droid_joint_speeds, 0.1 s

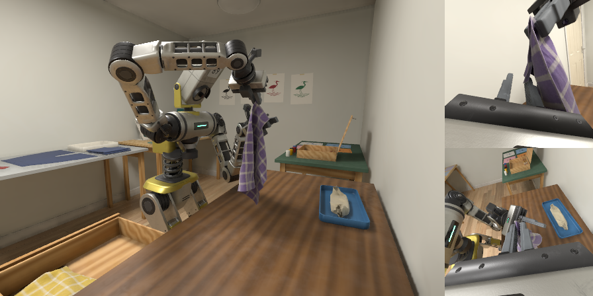R joints -25 135 42 97 2 63 -68, 407 -105 1236, 1 84 -54, 100 -2 0, 8. L joints 25 -10 -34 125 7 -50 155, 454 -83 1160, 73 -65 20, -52 -72 -46, 26. Torso joints 379. Base. Camera 666 -860 1203, -46 87 -17, 89 46 0

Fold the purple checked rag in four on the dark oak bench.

[0.00, 0.00, 0.00, 0.00, 0.00, 0.00, 0.00, 1.00, 0.00, 0.00, 0.00, 0.00, 0.00, 0.00, 0.00, 0.76, 0.000, 0.000, 0.000, 0.00]
